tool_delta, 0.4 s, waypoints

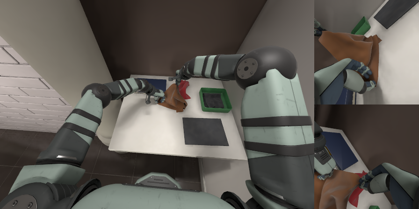R 123 506 515, 0 100 -1, -9 1 100, 0, tips 12 33 105, 20 40 105, 5 41 105, -8 36 47. L 16 655 491, 0 100 0, -94 0 -33, 15, tips 13 -25 104, 20 -53 105, 6 -53 105, -8 -34 56. Base. Head 5 54. Camera 670, 0 82 58, 100 0 0

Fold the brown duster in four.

R500500500500500500500t505533482i495484492m498485490r500500500 L500500504500500500501t500500500i501500500m500500500r500501500 B500500500
